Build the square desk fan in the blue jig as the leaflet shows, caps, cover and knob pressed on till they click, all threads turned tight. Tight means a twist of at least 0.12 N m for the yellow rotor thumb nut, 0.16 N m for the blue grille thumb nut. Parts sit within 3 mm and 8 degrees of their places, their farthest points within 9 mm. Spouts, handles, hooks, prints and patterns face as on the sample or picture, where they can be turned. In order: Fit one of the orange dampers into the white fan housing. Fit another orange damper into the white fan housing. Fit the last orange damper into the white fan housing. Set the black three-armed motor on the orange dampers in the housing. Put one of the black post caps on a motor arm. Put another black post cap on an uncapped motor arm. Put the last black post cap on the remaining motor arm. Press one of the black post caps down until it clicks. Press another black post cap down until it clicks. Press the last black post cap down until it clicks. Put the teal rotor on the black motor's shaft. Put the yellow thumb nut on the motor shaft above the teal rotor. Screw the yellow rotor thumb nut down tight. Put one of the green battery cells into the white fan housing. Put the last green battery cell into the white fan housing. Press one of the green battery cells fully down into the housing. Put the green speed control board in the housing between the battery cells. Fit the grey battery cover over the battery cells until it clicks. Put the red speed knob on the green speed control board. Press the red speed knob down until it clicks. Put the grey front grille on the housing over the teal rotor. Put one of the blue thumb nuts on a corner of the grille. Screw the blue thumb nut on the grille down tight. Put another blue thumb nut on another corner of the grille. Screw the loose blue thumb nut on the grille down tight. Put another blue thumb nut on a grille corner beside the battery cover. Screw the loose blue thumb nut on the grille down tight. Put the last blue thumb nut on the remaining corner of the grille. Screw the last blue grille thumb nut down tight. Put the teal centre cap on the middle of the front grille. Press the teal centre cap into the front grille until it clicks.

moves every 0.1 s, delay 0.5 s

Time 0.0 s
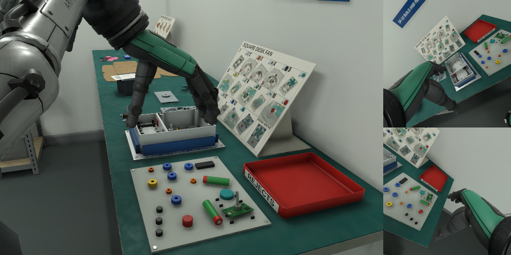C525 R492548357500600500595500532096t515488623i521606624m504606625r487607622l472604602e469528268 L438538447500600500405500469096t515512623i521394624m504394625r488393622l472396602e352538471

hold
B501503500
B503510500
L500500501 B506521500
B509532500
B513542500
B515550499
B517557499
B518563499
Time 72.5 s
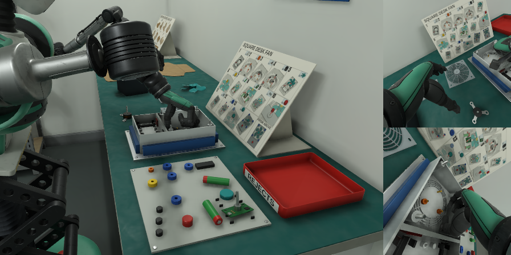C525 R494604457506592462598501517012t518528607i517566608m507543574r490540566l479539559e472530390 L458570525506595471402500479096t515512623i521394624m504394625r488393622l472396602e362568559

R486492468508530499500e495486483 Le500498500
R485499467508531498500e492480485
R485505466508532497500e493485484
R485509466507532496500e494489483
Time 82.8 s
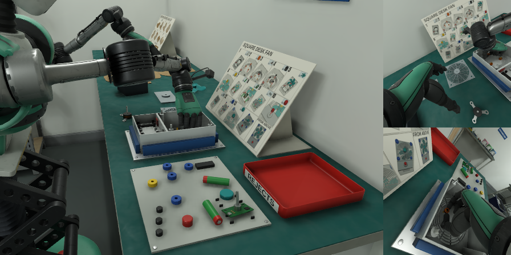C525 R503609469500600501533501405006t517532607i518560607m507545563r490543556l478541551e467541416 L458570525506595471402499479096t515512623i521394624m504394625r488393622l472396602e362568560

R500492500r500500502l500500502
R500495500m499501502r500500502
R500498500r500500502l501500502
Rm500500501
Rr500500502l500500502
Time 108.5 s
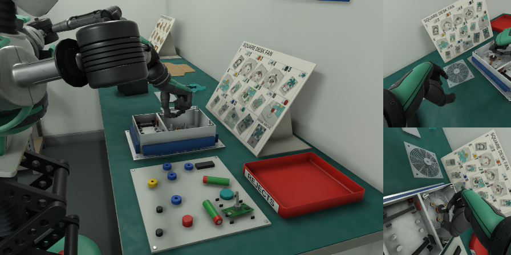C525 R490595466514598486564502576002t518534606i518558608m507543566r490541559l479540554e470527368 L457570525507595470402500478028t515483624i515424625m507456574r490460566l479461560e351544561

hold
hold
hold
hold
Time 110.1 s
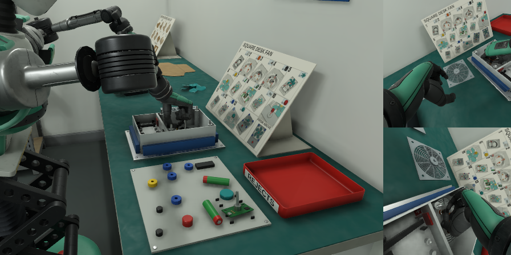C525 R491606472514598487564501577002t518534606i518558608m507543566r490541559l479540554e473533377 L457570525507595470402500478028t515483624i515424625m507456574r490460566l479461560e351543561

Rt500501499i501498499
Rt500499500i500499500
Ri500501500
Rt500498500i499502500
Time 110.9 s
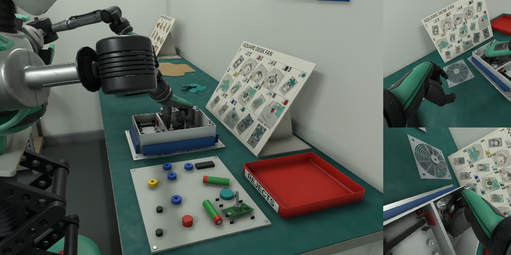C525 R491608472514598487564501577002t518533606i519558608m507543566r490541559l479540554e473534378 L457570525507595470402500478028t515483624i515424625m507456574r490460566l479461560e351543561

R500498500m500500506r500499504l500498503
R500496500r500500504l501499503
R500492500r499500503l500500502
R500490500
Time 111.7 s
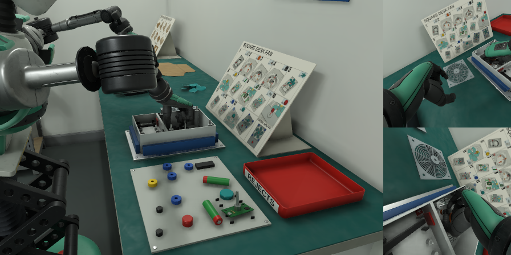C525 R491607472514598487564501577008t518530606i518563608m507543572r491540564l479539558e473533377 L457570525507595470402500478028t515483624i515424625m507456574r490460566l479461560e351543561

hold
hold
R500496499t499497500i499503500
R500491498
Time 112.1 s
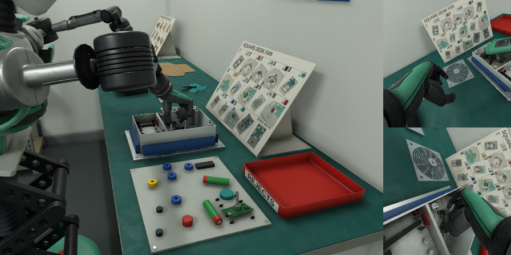C525 R491603472514598487564501577008t518530606i518563608m506543573r490540566l479539559e472532377 L457570525507595470402500478028t515483624i515424625m507456574r490460566l479461560e351543561

R499484493
R499480485499499499500t500499500
R499477473e492488472
R499477461498499499500e488488461
R498482449498499498500e483493449
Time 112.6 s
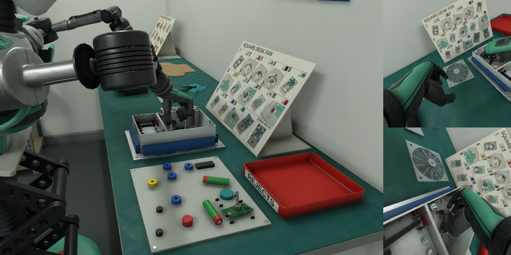C525 R491603472514598487564501577009t518530606i518564608m507543574r490540566l479539559e472532377 L457570525507595470402500478028t515483624i515424625m507456574r490460566l479461560e351543561

R499489441498498498500e478502442
R501499436498498498500e473511439
R504506435497498498500e467517440
R506511435497499498500e462523444
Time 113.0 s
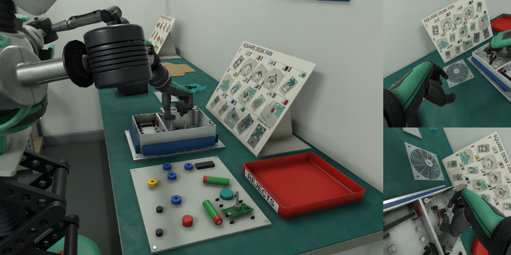C525 R490595466515598487563501577012t517527606i517566608m507543574r490540566l479539559e470528370 L457570525507595470402500478028t515483624i515424625m507456574r490460566l479461560e351543561

R507512436497499498500e456526447
R507513436497498497500e450529452
R506512435497498497500
R505513435498499498500
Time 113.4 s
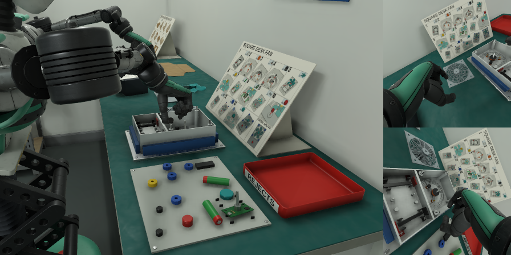C525 R490591440519597485561500579012t517527606i517566608m507543574r490540566l479539559e458530341 L457570525507595470402500478028t515483624i515424625m507456574r490460566l479461560e351542561

R503513434498499498500
R500512435497499498500
R496512436497499498500e435528488
R492513438498498497500e435527496
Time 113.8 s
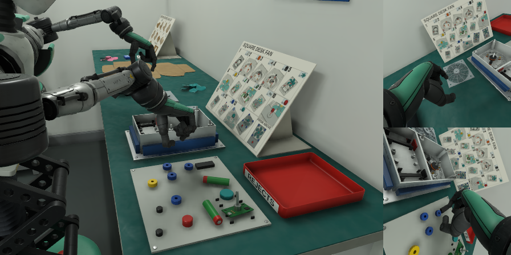C525 R493595418523596483560500580013t517527606i517566608m507543574r490540566l479539559e443539325 L457570525507595470402500478028t515483624i515424625m507456574r490460566l479461560e351543561

R488513441498498497500e437521501
R486512450498499498500e447513504
R486510461498499499500e461507506
R490508475498499499500
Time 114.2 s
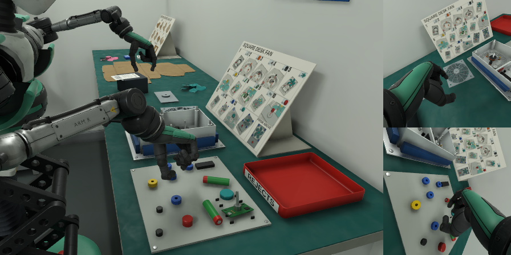C525 R494600388527594481558500581013t517527606i517566608m507543574r490540566l479539559e411555312 L457570525507595470402500478028t515483624i515424625m507456574r490460566l479461560e351543561

R494505486
R497503494
hold
hold
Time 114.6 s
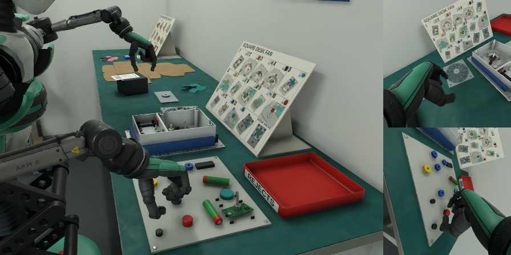C525 R490605366531593480557498582013t517527606i517566608m507543574r490540566l479539559e389561314 L457570525507595470402500478028t515483624i515424625m507456574r490460566l479461560e351543561

R500500500
hold
hold
R500503500
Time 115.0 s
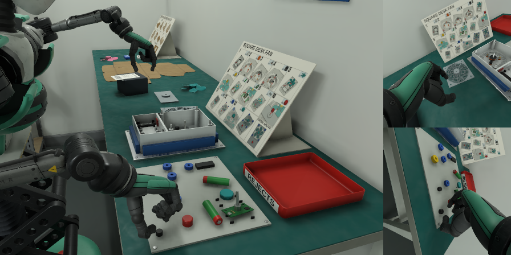C525 R488607361532592479556499583013t517527606i517566608m507543574r490540566l479539559e385562315 L457570525507595470402500478028t515483624i515424625m507456574r490460566l479461560e351543561

R500506500
R500510500
R500512500
R500510500
R501506500
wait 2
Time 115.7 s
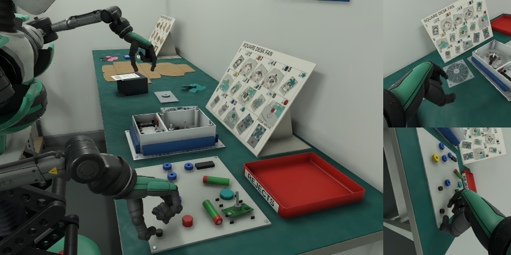C525 R488608361532592479556499583013t517527606i517566608m507543574r490540566l479539559e385561314 L457570525507595470402500478028t515483624i515424625m507456574r490460566l479461560e351543561

hold
Rt500505500i500496501
hold
Ri500496500
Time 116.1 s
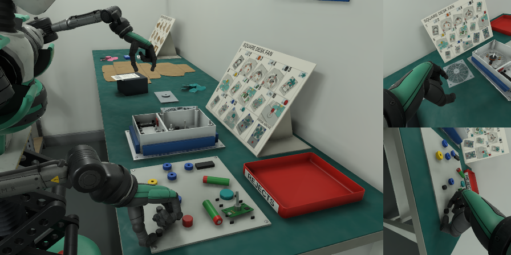C525 R488612361532592479556499583012t517527606i517566607m507543574r490540566l479539559e385561314 L457570525507595470402500478028t515483624i515424625m507456574r490460566l479461560e351543561

R499502499t500502500i500495500
hold
Rt500502500i500496501
Rt501500500i500501501
Rt501500499i500499500r500500499
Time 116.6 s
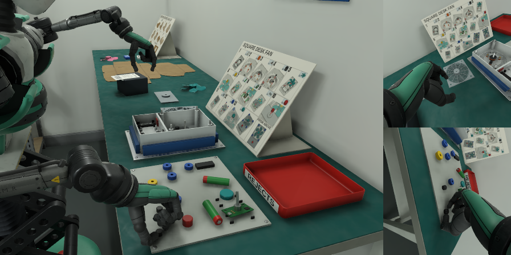C525 R488612361532592479556499583006t517532606i518563607m507543574r490540566l479539559e385561314 L457570525507595470402500478028t515483624i515424625m507456574r490460566l479461560e351543561

Rt500501499i500498499m500500497r500500497l501500498
Rt500502499i500497499
Rm500500497r500500497l501500497
Rm500500497r500500497
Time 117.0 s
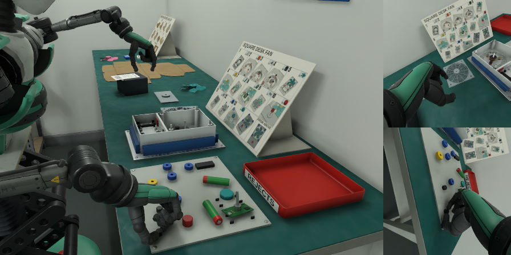C525 R488612361532592479556499583003t517533606i518559607m507543574r490540566l479539559e385561314 L457570525507595470402500478028t515483624i515424625m507456574r490460566l479461560e351543561

R500500499m500500497l500500498
R500499499m500500497r500501498l500501498e499504501
R501495500i500497500m500501498r500501498
R503489503500501500500i500498500
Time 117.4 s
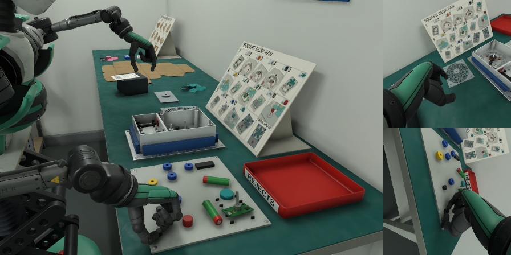C525 R488612361532592479556499583003t518533606i518559607m507543571r490540563l479539557e385561314 L457570525507595470402500478028t515483624i515424625m507456574r490460566l479461560e351543561

R507485511500503500500r500501500
R512482521500506500500m500500501
R517482533500509500500l500500501
R521483545500512500500e557489495
R519485555500514500500e571481500
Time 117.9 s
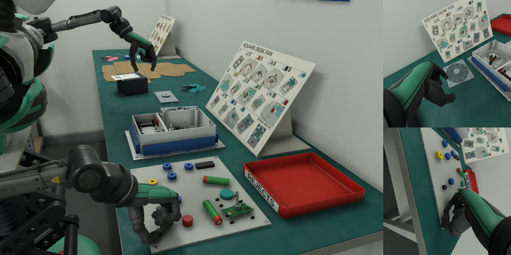C525 R488612361532592479556499583003t518534606i518559607m507544567r490541560l479540554e385562315 L457570525507595470402500478028t515483624i515424625m507456574r490460566l479461560e351543561

R515486560500516499500e580470509
R507487563500516499500
R500486564500516499500
R492487564501517500500
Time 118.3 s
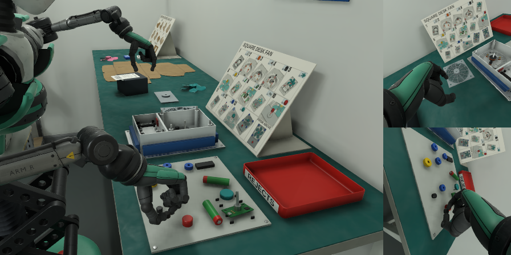C525 R492605369530593477562499578003t518534606i518559608m507544567r490541560l479540554e395560313 L457570525507595470402500478028t515483624i515424625m507456574r490460566l479461560e351543561

R488487564501517500500e573456560
R487487564501517500500e563459571
R491486564500517500500i501496498e553466578
R495488564500517500500t500502500l501500499e542477582
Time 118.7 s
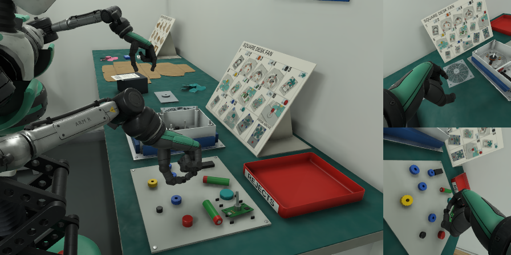C525 R498600391524592470577501564003t518534606i518559608m507544568r490541560l478540555e426549316 L457570525507595470402500478028t515483624i515424625m507456574r490460566l479461560e351543561

R499489565501516500500m500500499r500500499e530484582
R501495562501515500500e520492578
R502504556500514500500t500503499e513501570
R502513546500512500500e508510558
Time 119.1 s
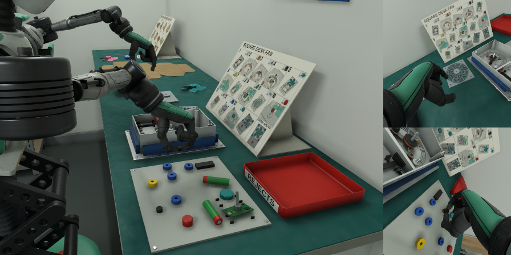C525 R493594419515592465591501541003t518534606i518559608m507544568r490541560l478540555e461528346 L457570525507595470402500478028t515483624i515424625m507456574r490460566l479461560e351543561

R502522533501509500500e504514545
R501525520501505500500
R501523509
R500518503i500498499
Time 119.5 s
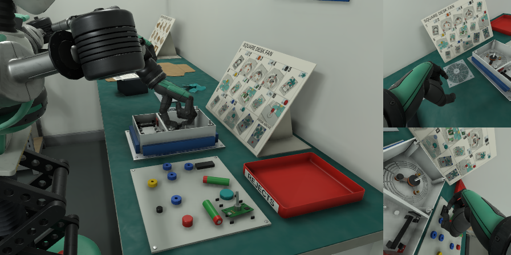C525 R493591441507592462598501521003t518533607i519558607m507544567r490541560l479540554e469524371 L457570525507595470402500478028t515483624i515424625m507456574r490460566l479461560e351543561

R500512500500500499500
R500506500m500500501
Rr500500501l500500501
hold
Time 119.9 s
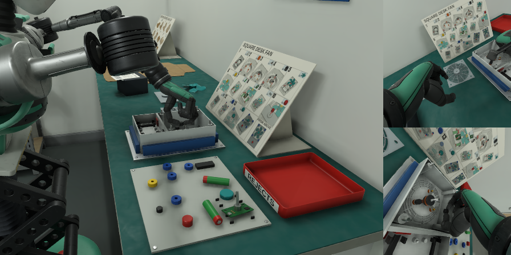C525 R494598456502592461600501508003t517533607i519558607m507544567r490541560l479540554e472528390 L457570525507595470402500478028t515483624i515424625m507456574r490460566l479461560e351543561

hold
hold
hold
R500500500
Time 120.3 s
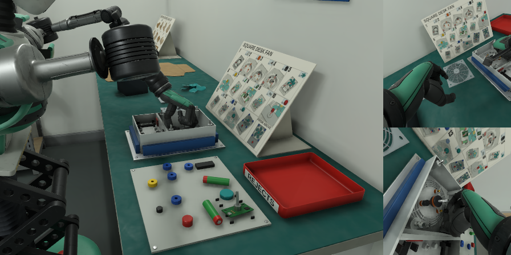C525 R494604457502592461600501507003t517533607i518558607m507544567r490541560l479540554e472532392 L457570525507595470402500478028t515483624i515424625m507456574r490460566l479461560e351543561

R501501500
R501503500
R501505500
R500506500
R500505499
R500504499
R500503500
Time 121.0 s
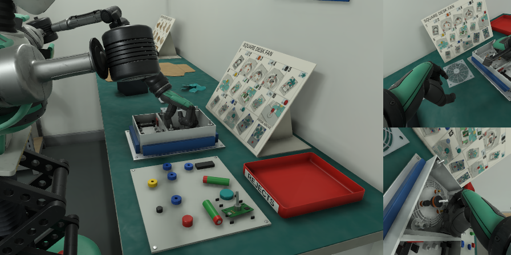C525 R494604457502592462600501507003t517533607i518558607m507544568r490541561l478540555e472532392 L457570525507595470402500478028t515483624i515424625m507456574r490460566l479461560e351543561

hold
hold
hold
Rt500501499i500499499
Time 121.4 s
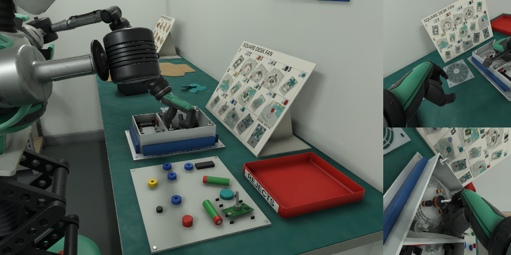C525 R495606457502592462600501507003t517533607i518558607m507544568r490541561l478540555e472533393 L457570525507595470402500478028t515483624i515424625m507456574r490460566l479461560e351543561

Rt501500500i500499500
Rt500499500i500501500
Rt500498500i500502500
Rt500497500i500503500
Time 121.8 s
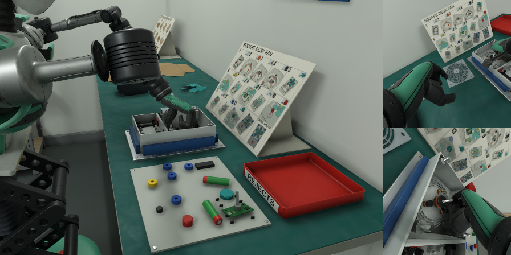C525 R495607457502592462600501507003t517533607i518558607m507544568r490541561l478540555e472533393 L457570525507595470402500478028t515483624i515424625m507456574r490460566l479461560e351543561

Rt500497500
Rt500499500i500503500m500500502r500500502l500500501
Rm500500504l500499502
R500498499i499502500m500500505r500500502l501499503
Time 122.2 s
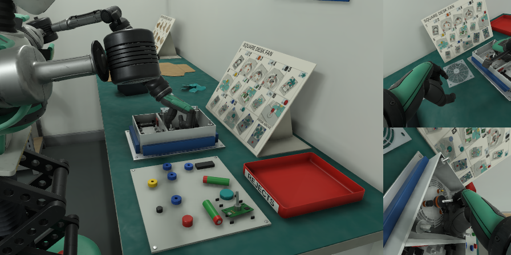C525 R495607457502592462600501508005t518532607i518559607m507544568r490541561l478540555e472533393 L457570525507595470402500478028t515483624i515424625m507456574r490460566l479461560e351543561

R500496499r500500502
R500493500m499500503r500500502l500500502
R500490500r500500502l500500502
R500489500
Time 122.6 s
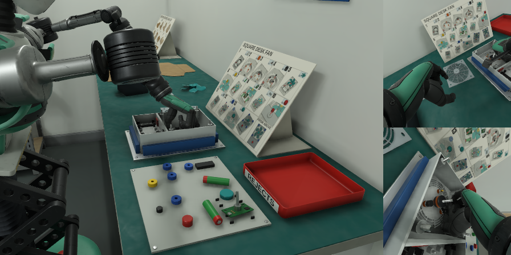C525 R495607457502592462600501508009t518530607i518563607m507544570r490541562l478540556e472533393 L457570525507595470402500478028t515483624i515424625m507456574r490460566l479461560e351543561

R500491500r500499501
R500494500r500499501
hold
R500499500500500501500
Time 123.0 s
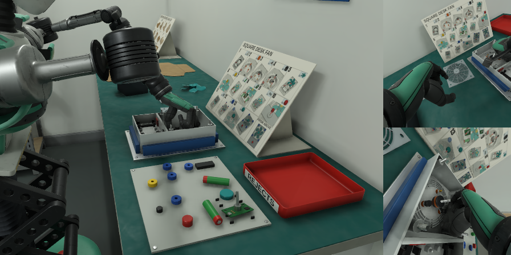C525 R495605457502592461600501508009t518530607i518564607m506544574r490541564l479539559e472532392 L457570525507595470402500478028t515483624i515424625m507456574r490460566l479461560e351543561

hold
hold
R499496500t500497499i500503500
R499491499e499494498
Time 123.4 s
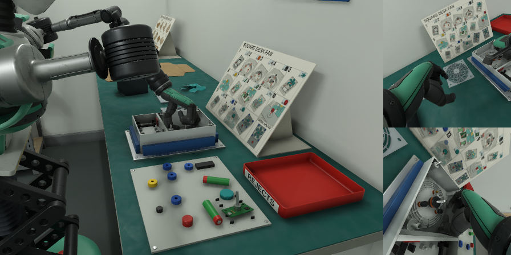C525 R495602457502592462600500508009t518530607i518564608m506544574r490540566l479539560e472531392 L457570525507595470402500478028t515483624i515424625m507456574r490460566l479461560e351543561

R499484495501502500500t500498500e498488494
R499479489502505500500
R498477478504510499500
R496479466506515499500
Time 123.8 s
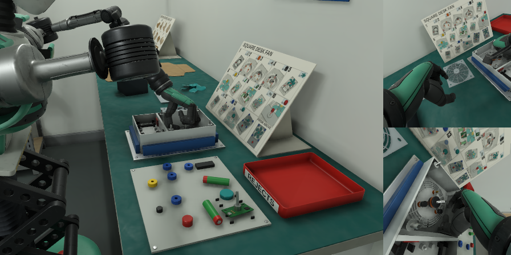C525 R495602457502592462600501508009t518530607i518564608m506544574r490540566l479539560e472531392 L457570525507595470402500478028t515483624i515424625m507456574r490460566l479461560e351543561

R495486453508521499500
R494495445509525499500e495501451
R493505439510528498500e490496450
R492512437509529496500e486498448
